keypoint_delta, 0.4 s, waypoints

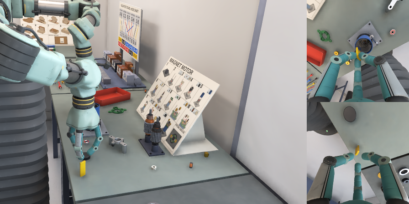R -170 492 829, 0 100 0, 83 0 -56, 23, tips 0 -20 146, 17 10 146, -17 10 146. L -214 421 1172, 13 99 11, 21 8 -97, 5, tips 0 10 147, 10 -6 147, -9 -5 147. Base. Camera 1378, 3 36 93, 100 -8 0

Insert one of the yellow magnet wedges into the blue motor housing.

R500500500496500503504500498t500499500i500500500m500500500 L491509488511497525511495514t500494497i499504499m502505498
